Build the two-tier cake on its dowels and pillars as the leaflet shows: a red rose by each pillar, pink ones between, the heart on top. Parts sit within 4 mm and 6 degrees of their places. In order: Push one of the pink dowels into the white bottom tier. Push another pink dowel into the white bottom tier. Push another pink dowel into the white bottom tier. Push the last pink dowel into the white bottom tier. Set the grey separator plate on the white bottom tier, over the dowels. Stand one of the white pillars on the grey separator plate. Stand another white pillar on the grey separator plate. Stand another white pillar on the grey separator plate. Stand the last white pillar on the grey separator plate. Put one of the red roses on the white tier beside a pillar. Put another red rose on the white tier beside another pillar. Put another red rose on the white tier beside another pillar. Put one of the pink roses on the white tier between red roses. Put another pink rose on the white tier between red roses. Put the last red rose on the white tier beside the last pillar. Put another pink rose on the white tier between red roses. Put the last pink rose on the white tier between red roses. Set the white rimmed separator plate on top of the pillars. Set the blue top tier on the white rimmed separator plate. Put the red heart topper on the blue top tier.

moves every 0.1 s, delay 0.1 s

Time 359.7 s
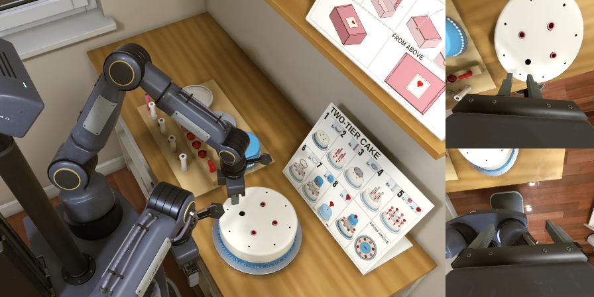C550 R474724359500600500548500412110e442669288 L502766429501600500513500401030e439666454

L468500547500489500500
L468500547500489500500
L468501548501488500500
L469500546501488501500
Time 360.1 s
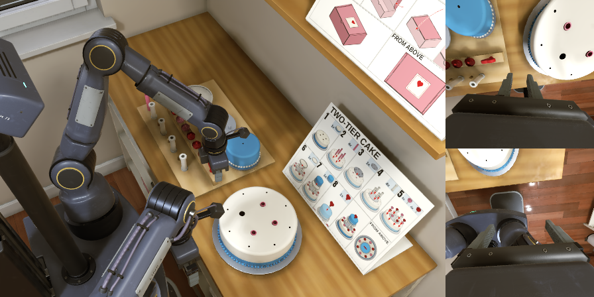C550 R474724359500600500548500412110e442669288 L487767451501600500532499405030e423661463

L468500547500488501500
L468500547500489500500
L468501548500489500500
L469500547500489500500
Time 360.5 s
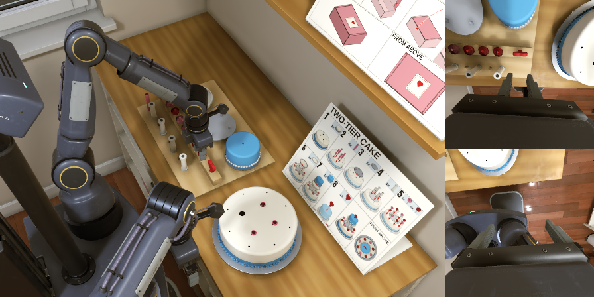C550 R474724359500600500548500412110e442669288 L474767470501600500547499412030e411659467

L468500547500488500500
L468500547501488500500
L468501547501488501500
L469500548500488501500
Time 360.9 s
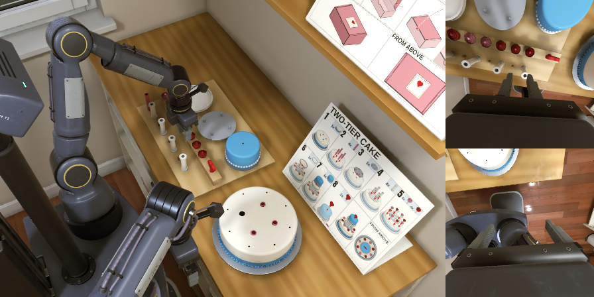C550 R474724359500600500548500412110e442669288 L461767490501600500562499421030e403659469

L470500546500489500500
L468500548501489500500
L468500547501488500500
L469500546500488500500
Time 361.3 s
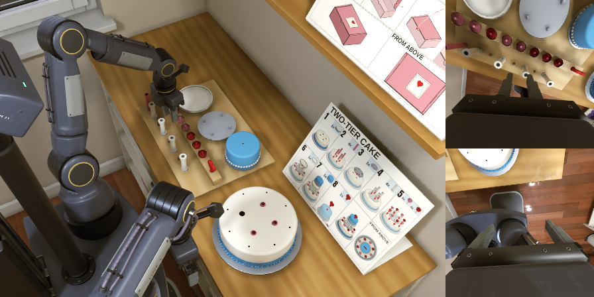C550 R474724359500600500548500412110e442669288 L448768509501600500574500432030e400660471

L469501547500488500500
L468501547500489501500
L469502546501489501500
L469505546501489500500
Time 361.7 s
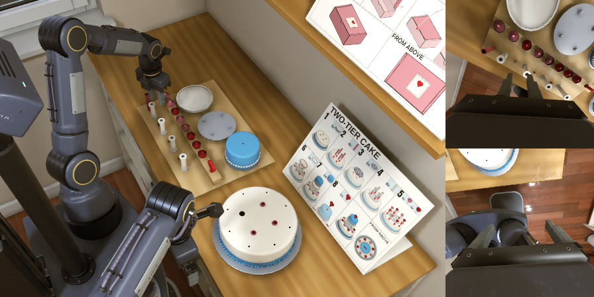C550 R474724359500600500548500412110e442669288 L435768529500600499584500446030e400664477

L474510539500490500500
L478514533500492500500
L486515520501495500500
L493513508501497500500
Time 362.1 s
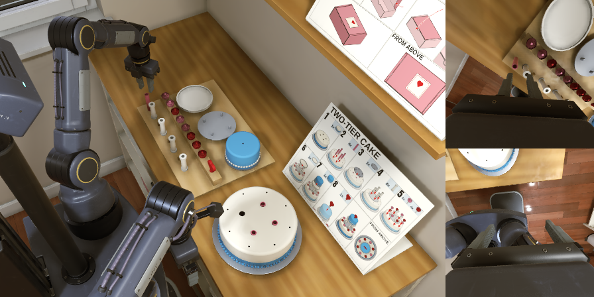C550 R474724360500600500548500412110e442669288 L425773545500600499590500457030e402670485

L498507501
L500502500
hold
L500499499
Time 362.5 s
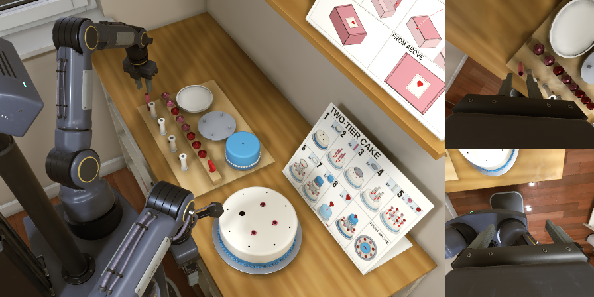C550 R474724359500600500548500412110e442669288 L424776546500600500591500459030e402671486

hold
hold
L500499498
L501499497
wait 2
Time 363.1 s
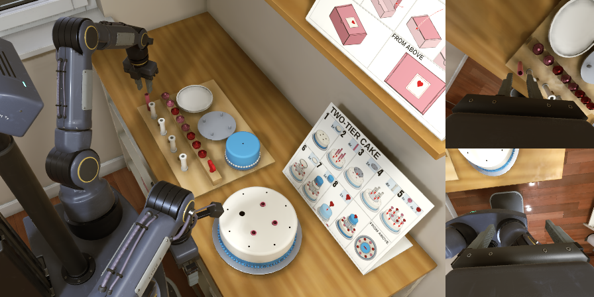C550 R474724359500600500548500412110e442669288 L424776545500600500591500459030e402671486

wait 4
L500502500
L500507500
L500511499500501500500
L500513499
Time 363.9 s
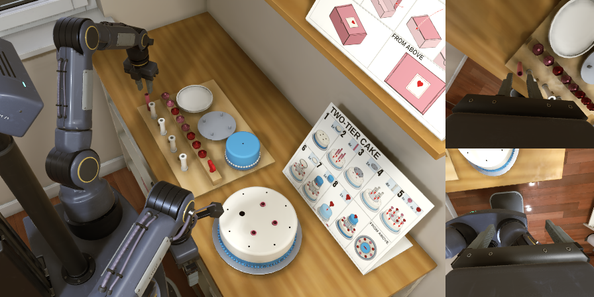C550 R474724359500600500548500412110e442669288 L424778546500600500591500459030e403672487

L500511499
L500508499
hold
hold
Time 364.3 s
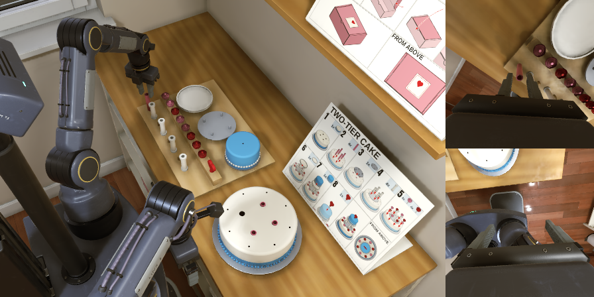C550 R474724360500600500548500412110e442669288 L425782545500600500591500458030e404674489

hold
L499499500500500500470
hold
hold
hold
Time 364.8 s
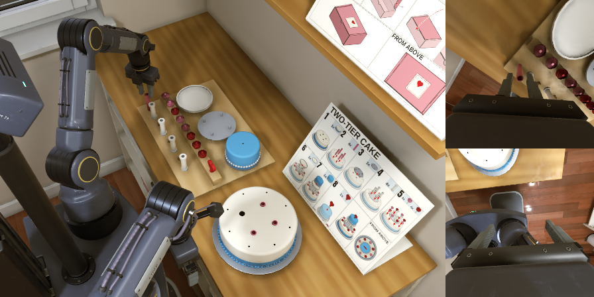C550 R474724359500600500548500412110e442669288 L425782546500600500591500458030e404674489

hold
hold
hold
hold
L500495499
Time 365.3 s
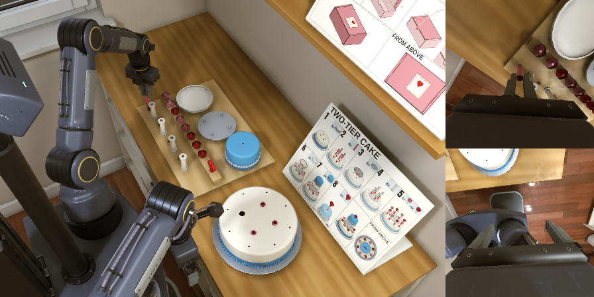C550 R474724359500600500548500412110e442669288 L425782546500600500591500458015e404674489

L500488499
L500478498
L500468498
L503459493501502500500
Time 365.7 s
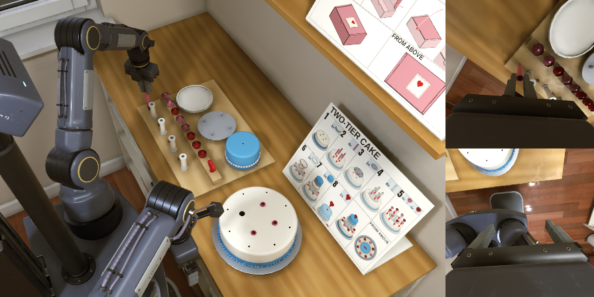C550 R474724360500600500548500412110e442669288 L425774545500600500591500458015e402670485

L508453486501504500500
L515455475500506500500
L521464465500509499500
L526478457501512499500
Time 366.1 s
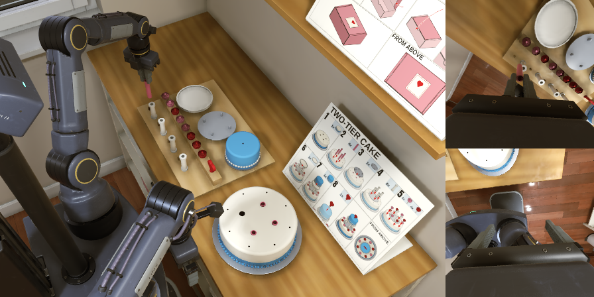C550 R474724359500600500548500412110e442669288 L431757536501600501587500450015e397662474

L529489453501513499500
L531497451501513499500
L532500450501513499500
L531500451500513499500
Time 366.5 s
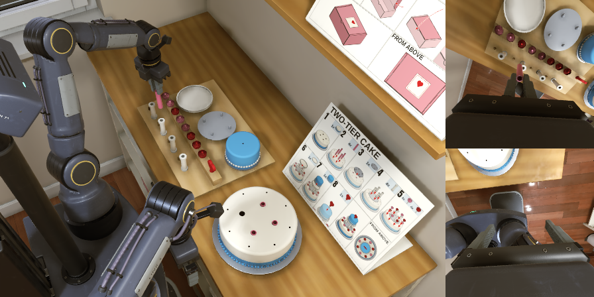C550 R474724359500600500548500412110e442669288 L444755517502600503576500435015e394658466

L530500452500514499500
L530501452501514499500
L531501451501513498500
L532500450500513498500
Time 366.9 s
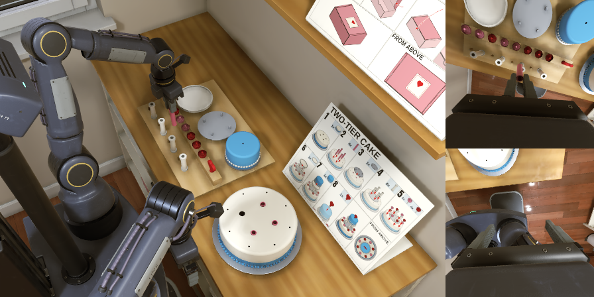C550 R474724359500600500548500412110e442669288 L457755497504600504562501421015e394657464

L531500451500513498500
L530501451500514499500
L530501452500514499500
L531500452500513498500
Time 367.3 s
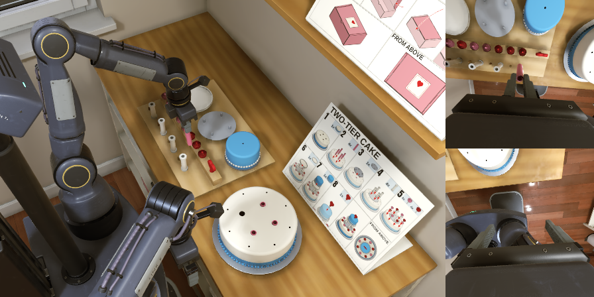C550 R474724359500600500548500412110e442669288 L470755476506600503545500411015e400657464

L530500452500513498500
L530500451500513498500e526504501
L530500451500513498500
L530500452500513498500
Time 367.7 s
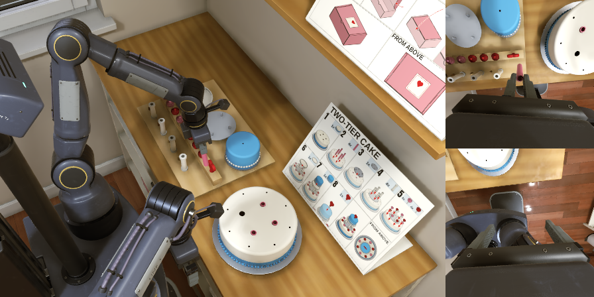C550 R474724359500600500548500412110e442669288 L484756456509600503527500404015e411658464

L531500451500514498500
L531501451500514498500
L531501451500513498500
L528503454500512498500
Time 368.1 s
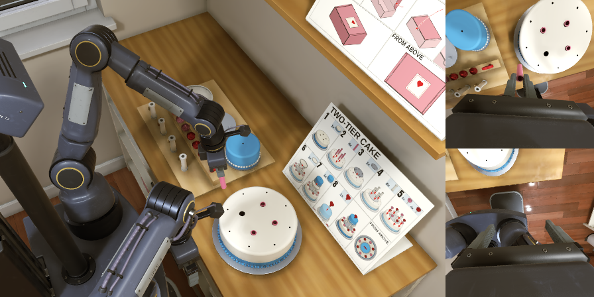C550 R474724359500600500548500412110e442669288 L497756436512599501508500400015e425661459

L525505458500511498500
L519507468500509498500
L512508480500506498500
L505506491499503499500
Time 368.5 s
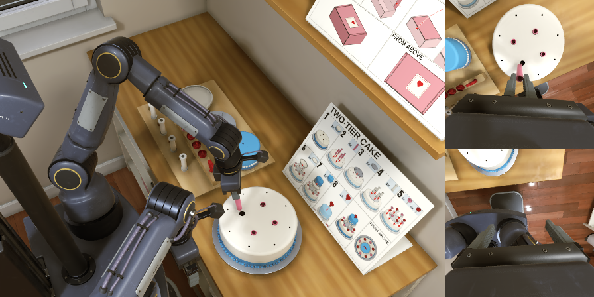C550 R474724359500600500548500412110e442669288 L506759422514599500495500400015e436664454

hold
L499500500
hold
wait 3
L497500502
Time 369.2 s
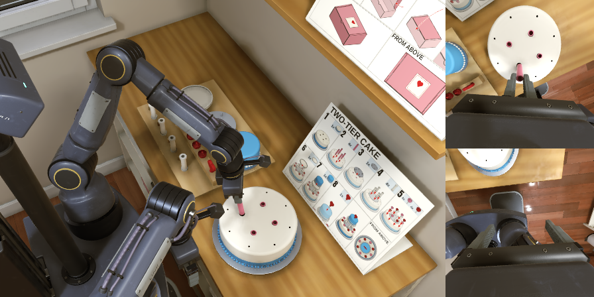C550 R474724359500600500548500412110e442669288 L507760421514599499494499400015e437665454

hold
hold
hold
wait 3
L500502500501500500500
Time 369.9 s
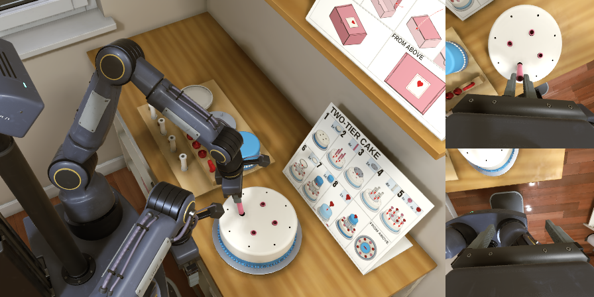C550 R474724359500600500548500412110e442669288 L506760422514599499494500400015e437665455

L502504500
L502505500
L500505500
L500505500500500502500
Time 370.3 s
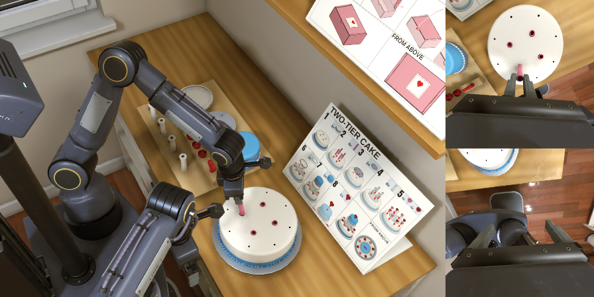C550 R474724359500600500548500412110e442669288 L507762422514599500494500400015e439665454

L502506500500500504500
L503505500500500506500
L502505500500500506500
hold
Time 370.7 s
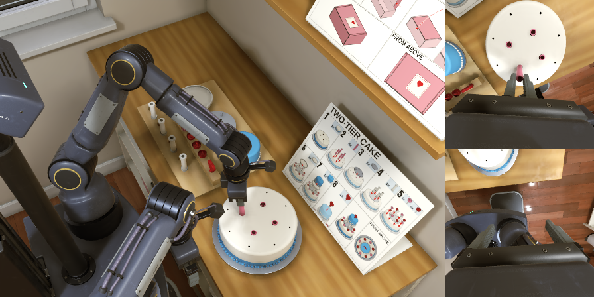C550 R474724359500600500548500412110e442669288 L509765422506600499494500400015e443668453

hold
L499499500
hold
hold
hold
